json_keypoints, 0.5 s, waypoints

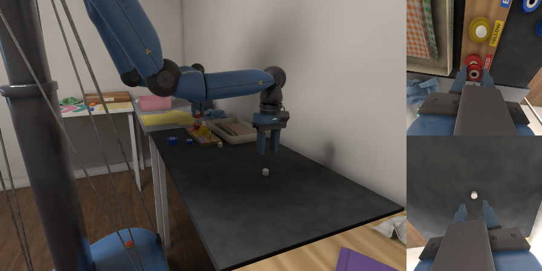R 563 -253 863, 0 0 -100, 100 0 0, 38. L 503 288 861, 0 0 -100, -100 0 0, 35. Base. Camera 135 -847 1151, 31 89 -32, 94 -33 -1
{"right": {"points": [562.7, -252.8, 982.8, 534.2, -252.5, 862.7, 592.3, -252.6, 863.0]}, "left": {"points": [503.0, 288.3, 981.1, 475.6, 287.7, 861.1, 530.4, 287.9, 861.1]}, "base": [0.0, 0.0, 0.000]}

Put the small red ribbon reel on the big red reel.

{"right": {"points": [562.6, -252.9, 982.9, 534.1, -252.6, 862.7, 592.2, -252.7, 863.0]}, "left": {"points": [503.9, 291.7, 977.3, 479.7, 291.4, 857.3, 528.7, 291.6, 857.4]}, "base": [0.0, -0.1, 0.000]}
